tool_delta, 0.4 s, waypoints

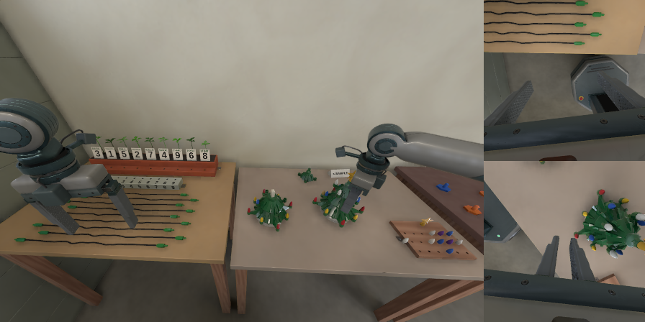R 365 453 367, 0 100 0, 68 0 74, 22. L -343 358 235, 0 100 0, 99 0 12, 128. Base. Camera 1372, 0 58 82, 100 0 0

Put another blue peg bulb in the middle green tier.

R354584532500500550500 L500500500500500500500 B500500500
